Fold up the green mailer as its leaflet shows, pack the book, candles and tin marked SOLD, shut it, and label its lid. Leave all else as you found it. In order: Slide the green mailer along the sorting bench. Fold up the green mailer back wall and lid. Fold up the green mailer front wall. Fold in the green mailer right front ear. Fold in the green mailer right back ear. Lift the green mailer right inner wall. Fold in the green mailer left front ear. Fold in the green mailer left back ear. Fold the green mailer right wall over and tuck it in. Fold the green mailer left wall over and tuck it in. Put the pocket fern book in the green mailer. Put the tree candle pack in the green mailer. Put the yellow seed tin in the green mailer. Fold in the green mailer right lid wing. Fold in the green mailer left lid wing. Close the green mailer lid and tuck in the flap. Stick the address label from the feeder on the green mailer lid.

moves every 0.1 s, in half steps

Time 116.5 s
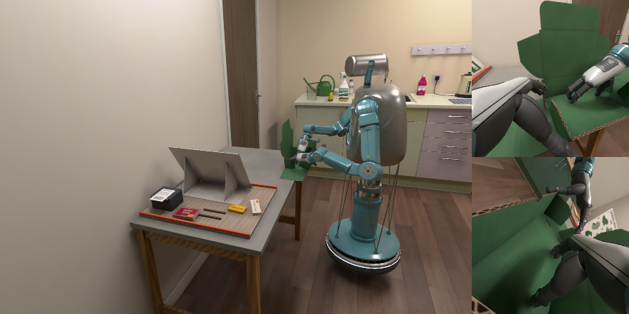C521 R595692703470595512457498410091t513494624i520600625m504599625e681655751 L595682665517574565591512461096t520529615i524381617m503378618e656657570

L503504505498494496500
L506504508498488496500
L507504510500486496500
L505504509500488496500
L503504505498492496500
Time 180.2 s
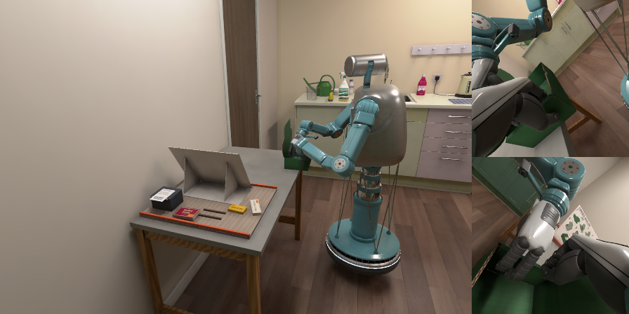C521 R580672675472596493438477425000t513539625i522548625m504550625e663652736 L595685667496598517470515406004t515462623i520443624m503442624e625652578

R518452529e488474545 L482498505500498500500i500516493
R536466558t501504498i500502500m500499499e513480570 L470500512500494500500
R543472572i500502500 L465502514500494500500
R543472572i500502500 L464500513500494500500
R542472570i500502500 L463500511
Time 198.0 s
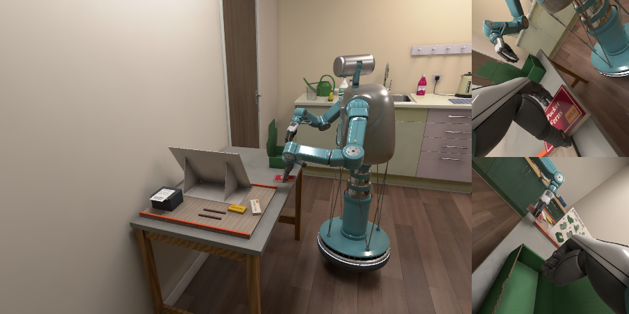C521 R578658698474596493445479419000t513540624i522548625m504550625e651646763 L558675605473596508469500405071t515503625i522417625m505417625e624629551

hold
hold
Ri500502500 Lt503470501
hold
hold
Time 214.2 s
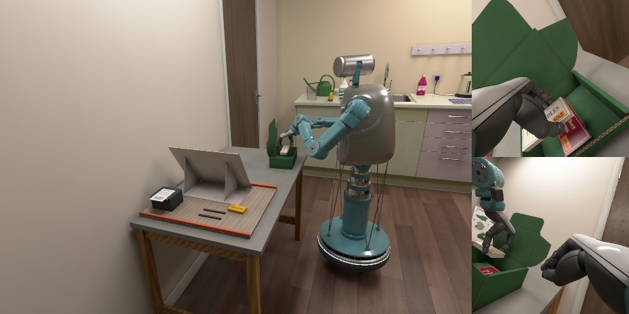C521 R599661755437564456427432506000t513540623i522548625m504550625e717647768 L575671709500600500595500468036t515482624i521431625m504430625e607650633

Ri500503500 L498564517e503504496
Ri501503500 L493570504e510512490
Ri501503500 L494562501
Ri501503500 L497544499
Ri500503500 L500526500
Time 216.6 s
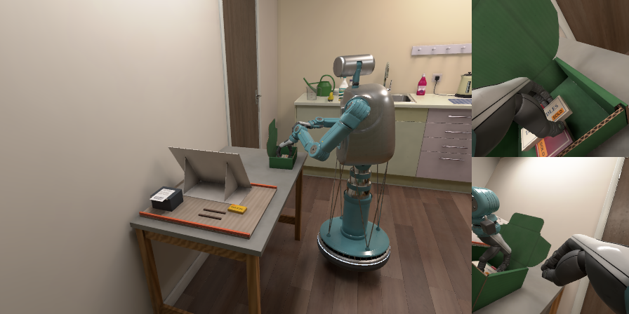C521 R599661755437564456427432506000t513540623i522548625m504550625e717647768 L574688712500600500595500468039t516479624i521425625m504424624e610652632

Ri501503500 L500492500t500493499i500504500m500503500
Ri501503500 L500470500t500506502i500493502m500491502
Ri501503500 L502444499t500525501i500476501m500478501
Ri500503500 L507416496t500533499i500470498m500470499
Ri500503500 L506412481t500527497i500476496m500476498
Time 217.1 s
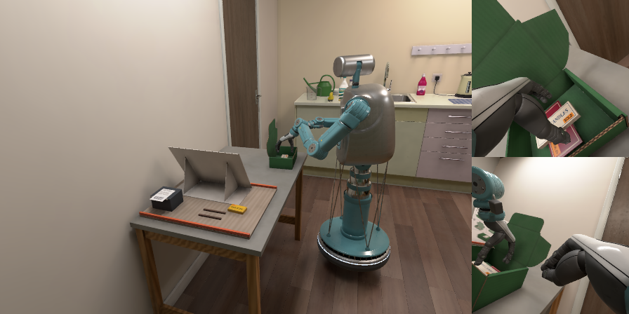C521 R599661755437564456427432506000t513540623i522548625m504550625e717647768 L575674711500600501595500468090t515504625i521399625m504399626e608650633

Ri500503500 L493438449498502501500t500516496e474492469
L479472418
L472492397
L471500391499502498500
Ri501503500 L468502390i500499500
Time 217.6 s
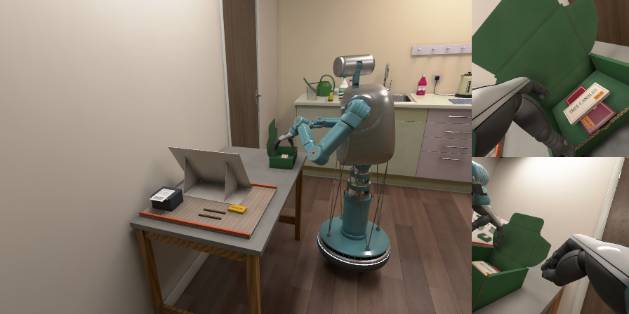C521 R599661755437564456427432506000t513540623i522548625m504550625e717647768 L569669687500600500594500466096t515514622i521392623m504391624e604651615

Ri501503500 L466502391500502500500e500494394
Ri501503500 L466502391500502500500e503486392
Ri501503500 L466502391e510480392
Ri500503500 L466504394499502498500
Ri500503500 L463502393
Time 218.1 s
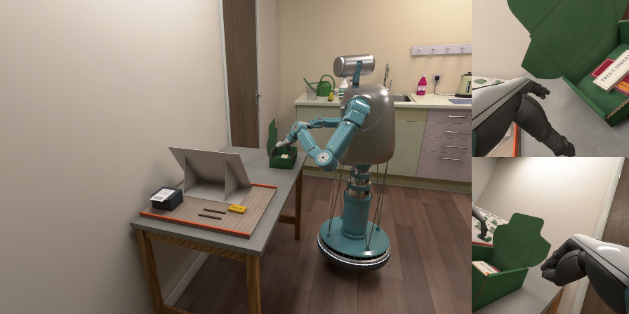C521 R599661755437564456427432506000t513540623i522548625m504550625e717647768 L560669657500600500593500465096t515514622i521391623m504391624e606647586

Ri500503500 L458502393498502501500
Ri501503500 L455502395
Ri501503500 L453502396
Ri501503500 L451500397500500500500
Ri500503500 L450502398
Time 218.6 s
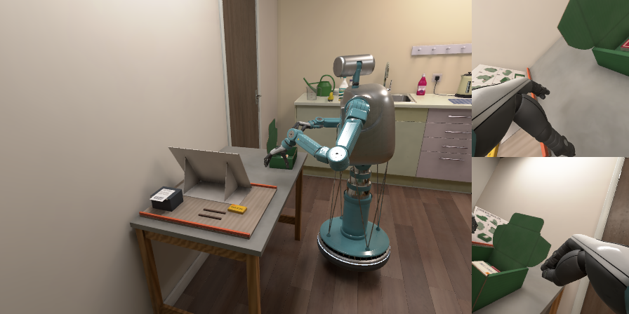C521 R599661755437564456427432506000t513540623i522548625m504550625e717647768 L550670632500600500593500464096t515514622i521391623m504391624e613635563

Ri500503500 L450502398500502500500
Ri500503500 L451502397
Ri501502500 L451500397
L450500398
L450502398500500500500
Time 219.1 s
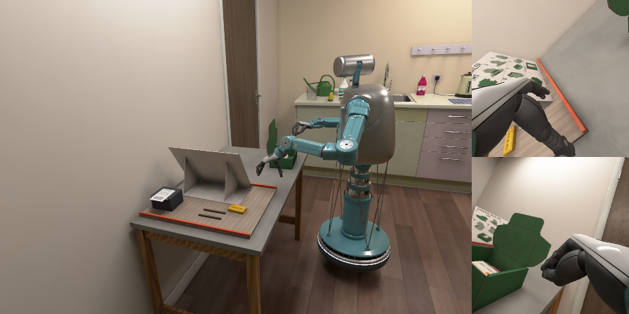C521 R599661755437564456427432506000t513540623i522548625m504550625e717647768 L536670604500600500593500463096t515514622i521391623m504391624e617622551

Ri500503500 L451502397
Ri500503500 L451500397500502500500
Ri500503500 L450500398
L450502398
L450502398
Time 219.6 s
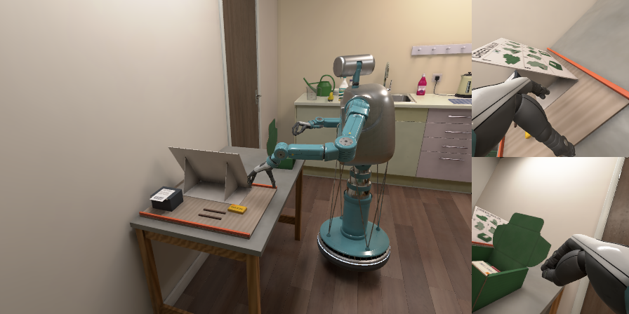C521 R599661755437564456427432506000t513540623i522548625m504550625e717647768 L522670573501600501592500462096t515514622i521391623m504391624e615618551

Ri501503500 L456502410
Ri501503500 L475502450498502501500
Ri501503500 L493502483
Ri500503500
Ri500503500
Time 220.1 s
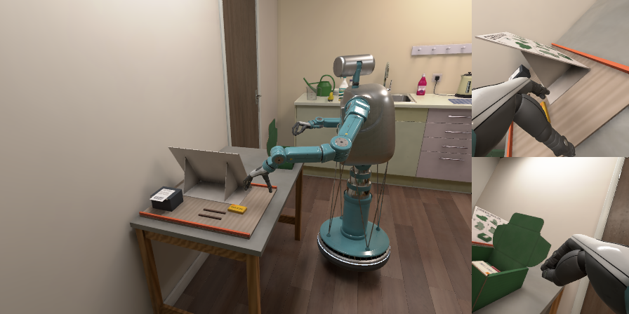C521 R599661755437564456427432506000t513540623i522548625m504550625e717647768 L518670564500600501592500461096t515514622i521391623m504391624e610619555

Ri500503500 B501502499
Ri501503500 B504511496
Ri501503500 B508525490
Ri501503500 B512539485
Ri500503500 B515547482
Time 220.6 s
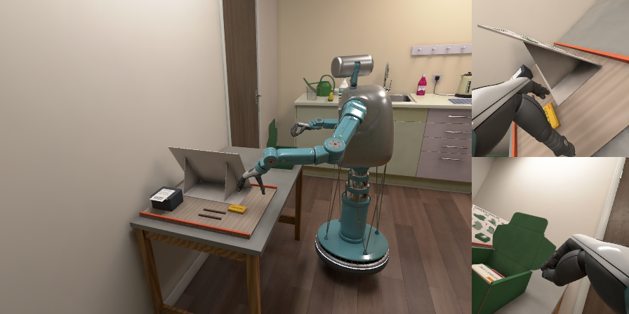C521 R596661749436564458427432508000t513540623i522548625m504550625e714647758 L509670560500600500591500458096t515514622i521391623m504391624e601619548

Ri500503500 B516548482
Ri500503500 B514542484
Ri501503500 B510531488
Ri501503500 B505516493
Ri501503500
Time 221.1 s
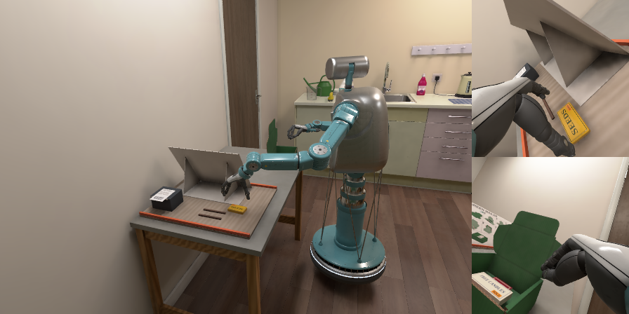C521 R587661736434564462427432512000t513540623i522548625m504550625e706647740 L491671552500600500588500453096t515514622i521391623m504391624e582619536

Ri500503500
Ri500503500
Ri500503500
Ri501503500
Ri501503500
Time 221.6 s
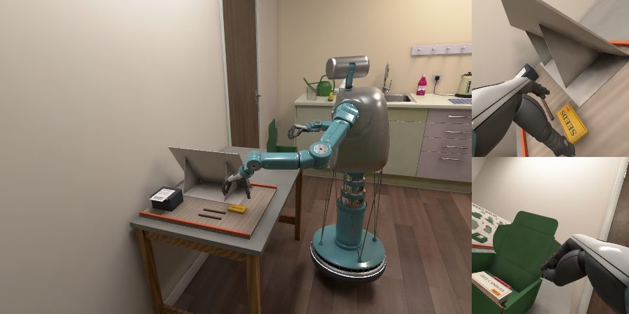C521 R588661737434564461427432512000t513540623i522548625m504550625e707647740 L491670553500600500589500454096t515514622i521391623m504391624e583619536

Ri501503500
Ri500503500
Ri500503500
Ri500503500
Ri501503500 L500508500
Ri501503500 L500534500
Ri501503500 L500562500
Ri500503500 L500574500
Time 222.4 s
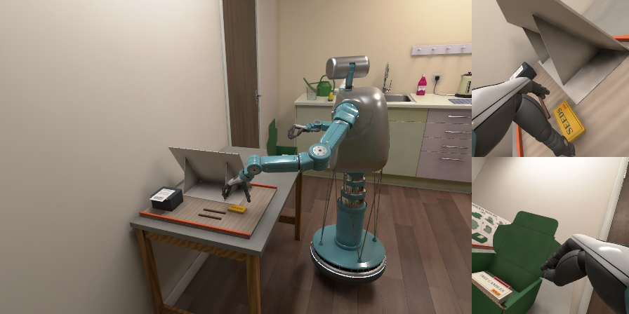C521 R588661737434564461427432512000t513540623i522548625m504550625e707647740 L491677553500600500589500453096t515514622i521391623m504391624e582622538

Ri500503500 L500570500
Ri500503500 L500550500
Ri501503500 L500530500
Ri501503500 L500514500
Ri501503500
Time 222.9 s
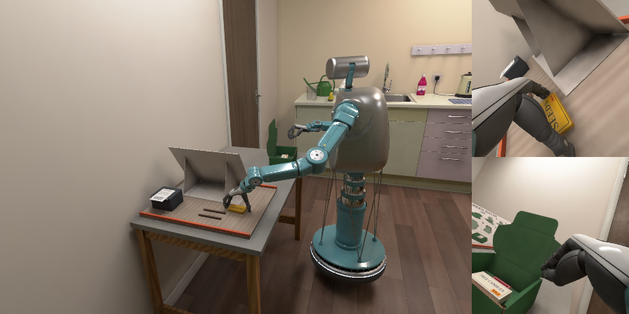C521 R588661737434564461427432512000t513540623i522548625m504550625e707647740 L491689553500600500589500453096t515514622i521391623m504391624e581627543

Ri500503500
Ri500503500
Ri500503500 Lt500498501i500506502m500504501
Lt500496502i500507502m500505501
Lm500505501
Lt500497501i500503500m500505500
Ri501503500 Lt500497501i500506500m500505500
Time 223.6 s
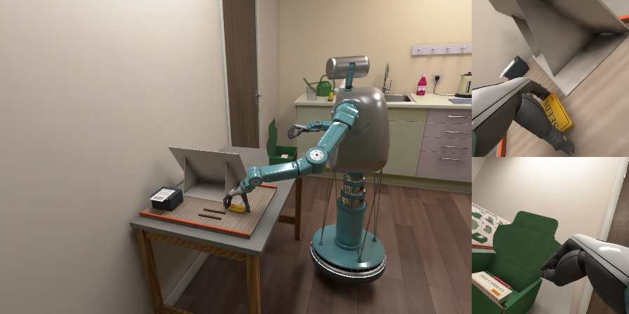C521 R588661737434564461427432512000t513540623i522548625m504550625e707647740 L491689553500600500589500454096t515511623i521399625m504397625e581627543

Ri501503500 Li500506500m500505500
Ri501503500 Lt500494501i500506500m500505500
Ri500503500 Lt500494500i500506500m500505500
Ri500503500 Lt500495500i500506500m500505500
Ri500503500 Lt500501500i500501500m500505500
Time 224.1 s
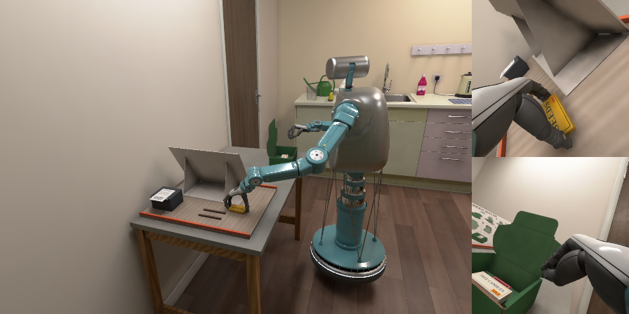C521 R588661737434564461427432512000t513540623i522548625m504550625e707647740 L491689553500600500589500454084t515505624i521407625m504405625e581627543

Ri501503500 Lm500505500
Ri501503500 Lm500505500
Ri501503500 Lt500497500i500503500m500500501
Ri500503500 Lt500485502i500509501m500503500
Ri500503500 Lt500475502i499516500m500506499
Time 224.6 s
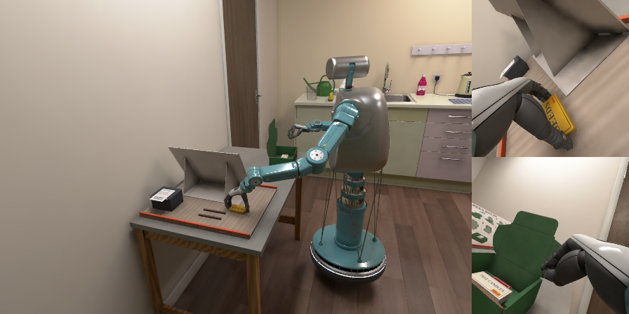C521 R588661737434564461427432512000t513540623i522548625m504550625e707647740 L491689553500600500589500454082t515505624i521409625m504408626e581627543

Ri500503500 Lt500470501i499519500m500510499
Ri501503500
Ri501503500 Li500519499m500510499
Ri501503500
Ri500503500 Lt502472500
Ri500503500
Ri500503500 L500498500
Ri501503500 L500488500
Ri501503500 L500474500
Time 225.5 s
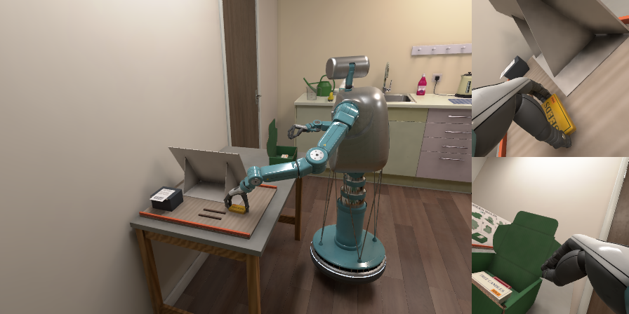C521 R588661737434564461427432512000t513540623i522548625m504550625e707647740 L491688553500600500589500454079t515503624i521409625m504409625e581627542

Ri501503500 L500446500
Ri500503500 L502432499
Ri500503500 L502452499
Ri500503500
L498500501
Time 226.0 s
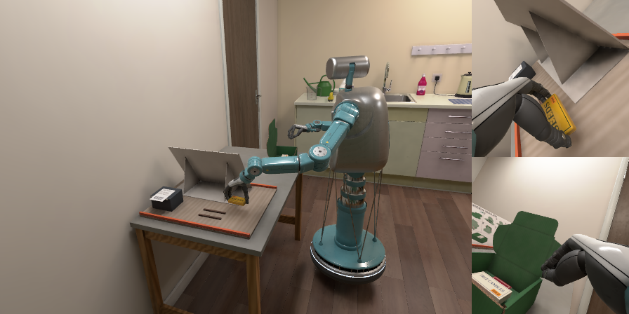C521 R588661737434564461427432512000t513540623i522548625m504550625e707647740 L492677553500600500589500454079t515503624i521409625m504409625e583622538

hold
Ri501503500 B499499500
Ri501503500 B496490503
Ri501503500 B492476507
Ri500503500 B487463511
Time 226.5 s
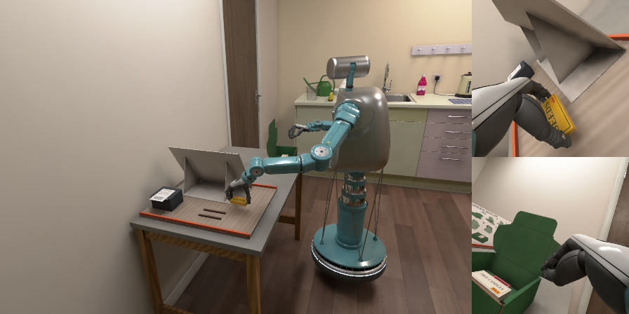C521 R590661739434565461427433511000t513540623i522548625m504550625e709647744 L495678554500600500589500454079t515503624i521409625m504409625e587622541

Ri500503500 B484454514
Ri500503500 B483452515
Ri501503500 B484456513
Ri501503500 B487465510
Ri501503500 B492478507
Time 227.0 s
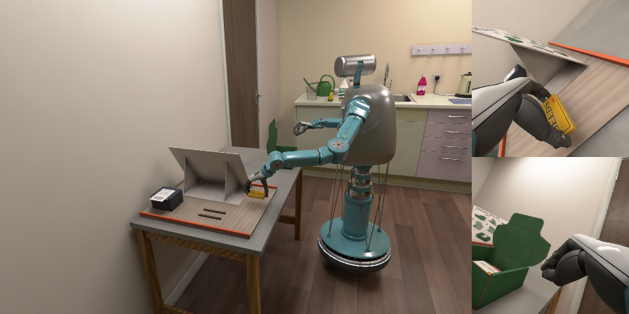C521 R602661754436564458427432508000t513540623i522548625m504550625e721647766 L516677565500600500591500459079t515503624i521409625m504409625e609622556

Ri500503500
Ri500503500
Ri500503500
Ri501503500
Ri501503500
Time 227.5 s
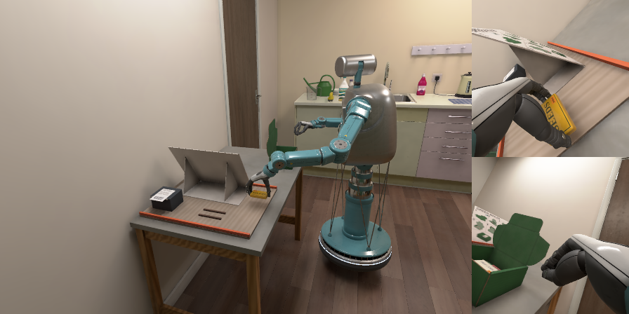C521 R603661756436564457427432507000t513540623i522548625m504550625e721647767 L519677566500600500591500459079t515503624i521409625m504409625e610622557

Ri501503500
Ri500503500
Ri500503500
Ri500503500
Ri501503500
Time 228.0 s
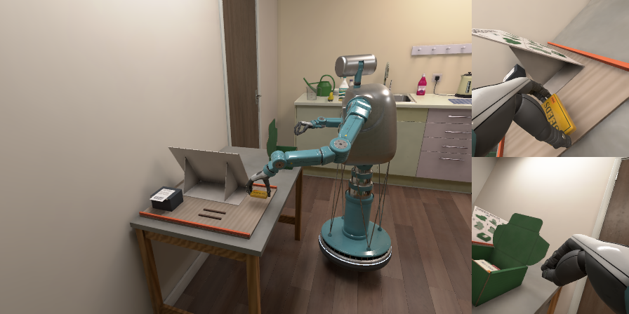C521 R603661756436564457427432507000t513540623i522548625m504550625e721647767 L519677566500600500591500459079t515503624i521409625m504409625e610622558

Ri501503500 L501500502
Ri501503500 L514492531500510500500
Ri500503500 L531482570500522500500
Ri500503500 L542478595500530500500
Ri500503500 L544476603500532500500t503472501i499519499
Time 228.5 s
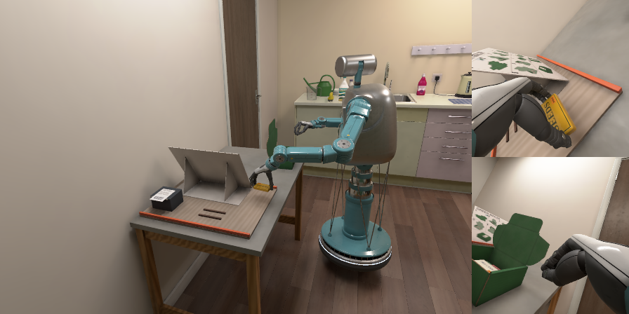C521 R603661756436564457427432507000t513540623i522548625m504550625e721647767 L525673582500600500583500445079t515503624i521409625m504409625e614622555

L544476603502532499500
L543476602502532499500
Ri501503500 L544476603500532500500
Ri501503500 L544476603500534500500
Ri501503500 L546476602502532499500t500472501i499519500
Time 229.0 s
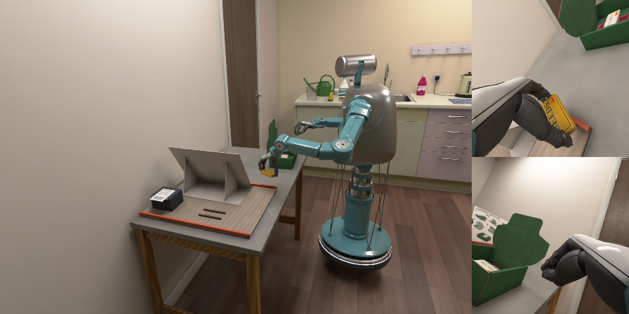C521 R603661756436564457427432507000t513540623i522548625m504550625e721647767 L535668607499600499566500425079t517504624i521410625m504409625e613623556

Ri500503500 L543478602502532499500
Ri500503500 L543480602502532499500
Ri500503500 L544482603502532499500
Ri501503500 L544488603500532500500
Ri501503500 L544494603500532500500
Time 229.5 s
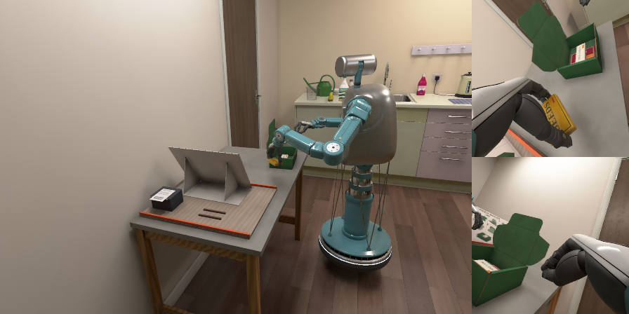C521 R603661756436564457427432507000t513540623i522548625m504550625e721647767 L548663637500600500538500407079t516503624i520409625m504409625e607628565

Ri501503500 L544500603502532499500
Ri500503500 L544504603502534499500t499472501
Ri500503500 L544508603500534500500
Ri500503500 L544510603500532500500
Ri501503500 L544510603500532500500
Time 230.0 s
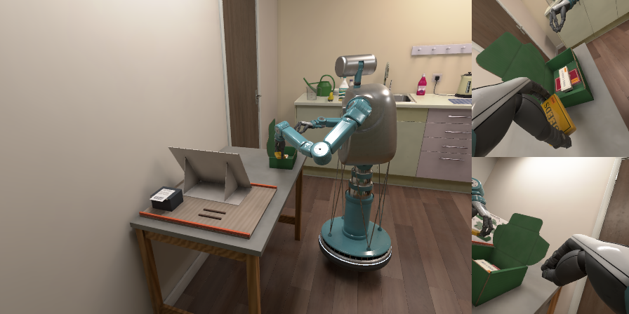C521 R603661756436564457427432507000t513540623i522548625m504550625e721647767 L560664665500600500508500400079t515504624i520410625m504409625e598635582

Ri501503500 L544510603500532500500
Ri501503500 L544510603500532500500
Ri500503500 L544510603502532499500
Ri500503500 L544510603502532499500
Ri500503500 L543512602500532500500
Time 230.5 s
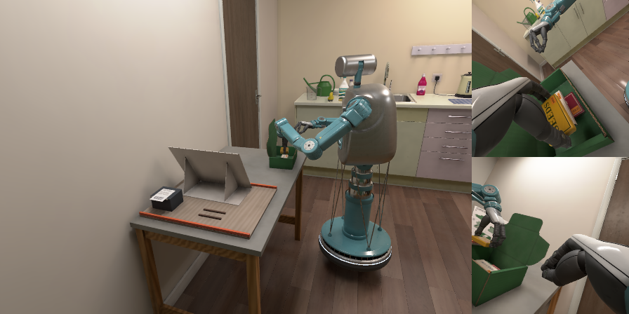C521 R603661756436564457427432507000t513540623i522548625m504550625e721647767 L571667693500600500478500403079t515504624i520410625m504409625e593638606

Ri501503500 L532526580501524502500
Ri501503500 L517544552503514501500
Ri501503500 L502558524502506499500
Ri500503500 L494564510
Ri500503500 L495552503
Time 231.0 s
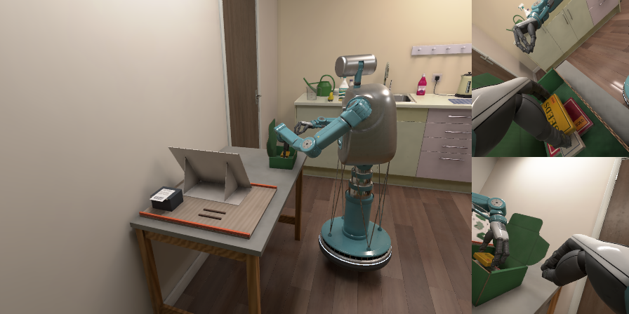C521 R603661756436564457427432507000t513540623i522548625m504550625e721647767 L574681704501600500468500405079t515504624i520410625m504409625e594640619

Ri500503500 L497536499
L497518499
L500506500
hold
Ri501503500
Ri501503500 Lt501475501i500517500m501509500
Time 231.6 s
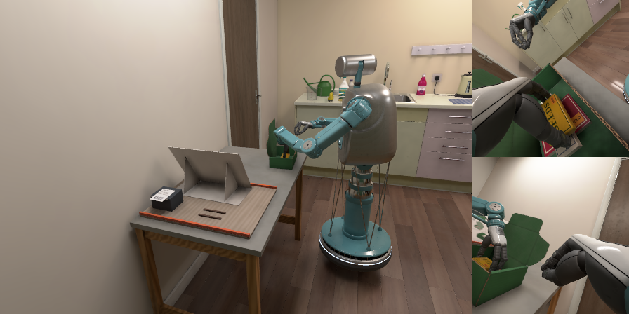C521 R603661756436564457427432507000t513540623i522548625m504550625e721647767 L574684704500600500468500405079t515504624i520410625m504409625e596641619

Ri501503500 Lt500489501i500508500m500504500
Ri500503500 Lt500501500i500499500m499500500
Ri500503500 Lt500501500m500499500
Ri500503500 Lt500501500i500498500m500498500
Ri501503500 Lt500501500i500498500m500498500
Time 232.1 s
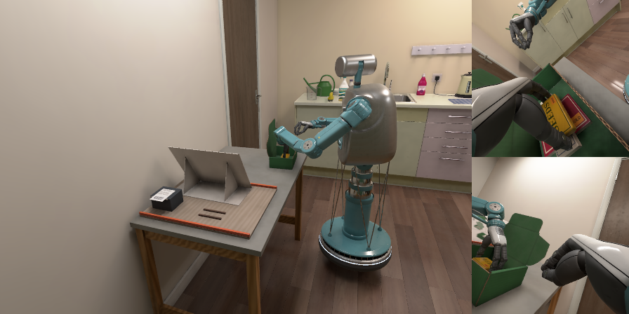C521 R603661756436564457427432507000t513540623i522548625m504550625e721647767 L574684704500600500468500405084t515507624i521407625m504407625e596641619

Ri501503500 Lt500503500i500496500m500496500
Ri501503500 Lt500503500
Ri500503500 Lt500501500i500494500m500494500
Ri500503500 Lt500498501
Ri500503500 Lt501497501
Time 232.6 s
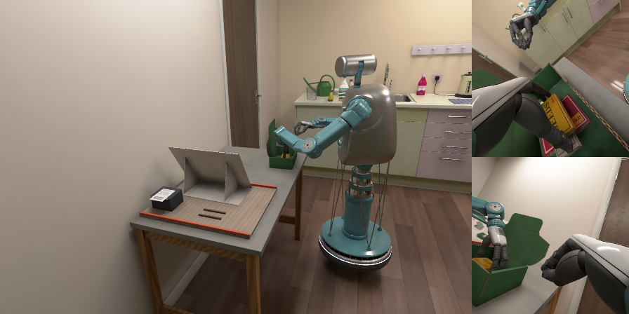C521 R603661756436564457427432507000t513540623i522548625m504550625e721647767 L574684704500600500468500405093t515508624i521400625m503400625e596641619

Ri501503500 Lm501499500
Ri501503500
Ri501503500 Lt500499500
Ri500503500
Ri501503500
R476498506492496502500t500499500i501507501m500503501 L502484499
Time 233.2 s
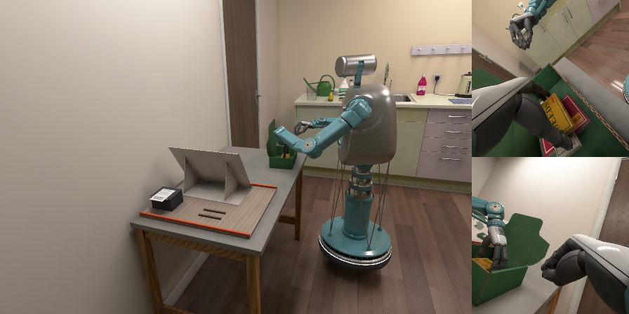C521 R603661756436564457427432507000t513540623i522548625m504550625e721647767 L574684704500600500468500405091t515506625i521400625m504400625e596641619

R443494517480490504500t500488501i502517502m500512501 L502462499
R421492522472486504500t500478501i502524502m500522501 L504440498
R417490522471486504500t501478500i501524499m500517500 L508428498
R419490523471486504500t501486500i499516499m500513500 L510440497
R419492523472486504500t501495500i498507499m500507500 L505468497500502500500
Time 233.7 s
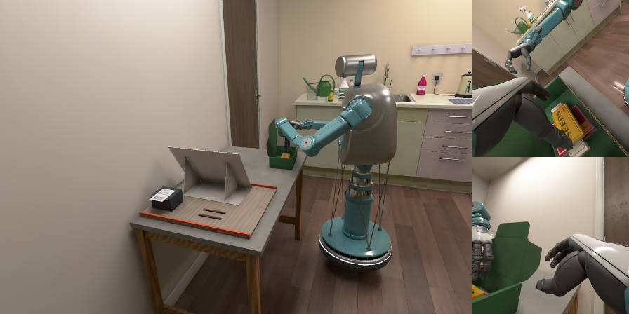C521 R582658761441547434428432515042t514517624i523576626m504572626e697654768 L575669703500600500468500405091t515506625i521400625m504400625e592638618

R417492522472486504500m500505500 L502488499
R417492522471486504500
R421492522472488504500
R425494520475488504500i499499500
R446496513483492502500t501501500
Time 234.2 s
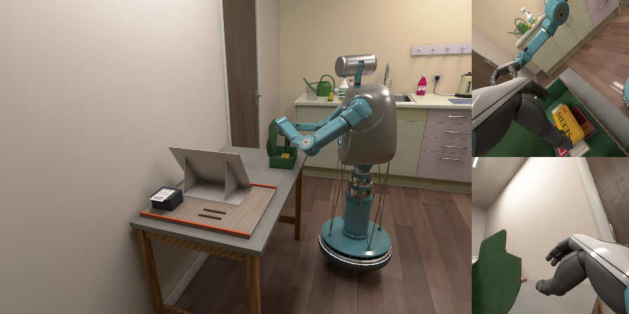C521 R562655765450526418428434523044t514517624i521576626m504575626e665650766 L575668703500600500468500405091t515506625i521400625m504400625e592637618

R472498506491496500500
R491500505
hold
hold
hold
L501488497507486505500
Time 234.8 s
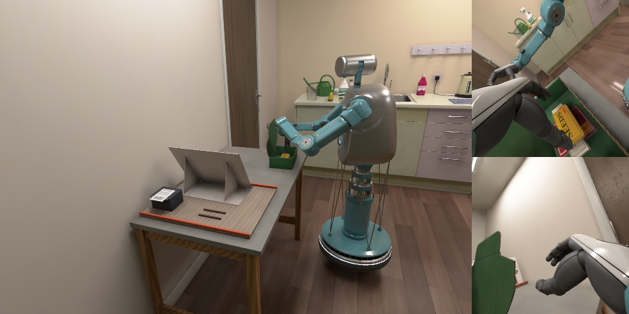C521 R559655765451525417428435523043t515518624i521576626m504575626e659647766 L575668703500600500468500405091t515506625i521400625m504400625e592637618

L499474494514474509500
L500468491519468510500
L501468493519468510500
L501470493517468511500
L499468494517470511500
